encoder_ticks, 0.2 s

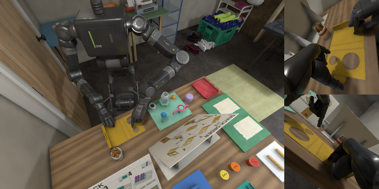R joints 8 17 -42 95 -14 -20 30, 465 1 9, 53 26 -81, 67 46 58, 0, tips 21 44 80, 17 50 125, 6 43 75, -10 40 67, -22 38 60. L joints 42 51 -66 108 40 -46 28, 451 166 53, 6 -3 -100, -84 53 -7, 71, tips 15 12 123, 15 -104 124, 6 -44 74, -10 -40 66, -21 -39 60. Torso joints 359. Base. Camera 811 208 830, -58 0 -81, 6 100 -4
2141,2240,1572,3129,1885,1821,2388,0,21,44,80,17,50,125,6,43,75,-10,40,67,-22,38,60,2525,2632,1297,3281,2499,1520,2369,71,15,12,123,15,-104,124,6,-44,74,-10,-40,66,-21,-39,60,359,0,0,2048

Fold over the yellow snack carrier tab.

2144,2241,1570,3124,1888,1815,2387,0,21,44,80,16,52,125,6,44,75,-10,40,67,-22,38,60,2526,2634,1295,3280,2505,1525,2362,62,15,4,124,15,-100,125,6,-44,75,-10,-40,66,-21,-40,59,359,0,0,2048
